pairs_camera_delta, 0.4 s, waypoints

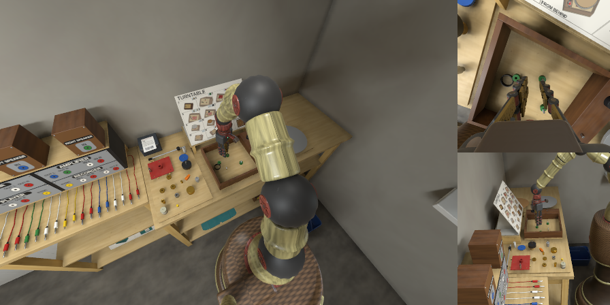R -25 -6 1008, 0 59 80, 58 -65 49, 27. Base. Camera 899, 0 -59 -80

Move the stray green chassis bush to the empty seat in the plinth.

position x=-11 y=+9 z=-7 rotation rx=-0.1 ry=+18.5 rz=+24.8
